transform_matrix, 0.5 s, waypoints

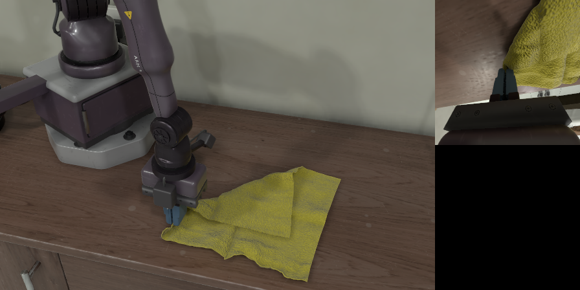R 309 -92 831, 0 0 -100, 94 34 0, 2. Camera 700 -470 1392, -50 62 -61, 77 64 2
matrix: -0.345 0.939 0.002 0.309 0.939 0.345 0.001 -0.092 0.000 0.002 -1.000 0.831; gripper: 0.002

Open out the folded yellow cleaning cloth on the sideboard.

matrix: -0.342 0.940 0.002 0.310 0.940 0.342 0.001 -0.092 0.000 0.003 -1.000 0.834; gripper: 0.030
